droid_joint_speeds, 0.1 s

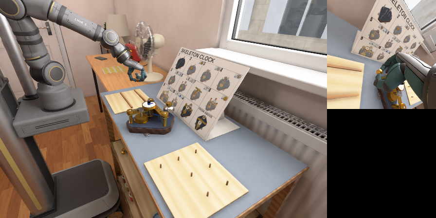R joints -38 -16 -55 130 -45 29 47, 414 -152 136, 0 0 -100, 84 -54 0, 4, tips 14 26 90, 15 49 92, 5 37 58. Torso joints 450. Base. Camera 157 -876 428, 41 76 -50, 88 -47 1

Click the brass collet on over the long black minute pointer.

[-0.53, 0.03, -1.13, -0.41, 0.47, -0.06, -0.92, 0.99, 0.000, 0.000, 0.000, 0.000, 0.000, 0.000, 0.000, 0.000, 0.000, 0.000, 0.000, 0.000, 0.00]
